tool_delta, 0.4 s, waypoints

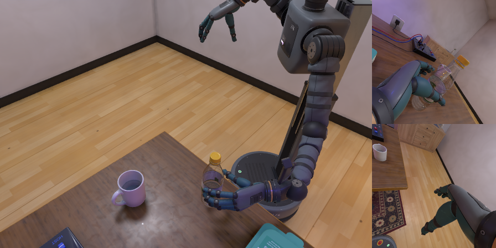R 120 415 928, 0 100 0, -100 0 -3, 96, tips 15 -12 123, 21 106 124, 4 106 125, -13 107 122, -28 104 102. L 96 656 469, -77 21 60, 63 9 77, 87, tips 15 2 125, 21 -98 126, 4 -101 125, -13 -101 122, -28 -97 106. Camera 769, 0 67 74, 100 0 0

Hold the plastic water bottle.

R500500500500500500500 L498500538501500500495t500500499i500505500m500508500r500507500l500502501
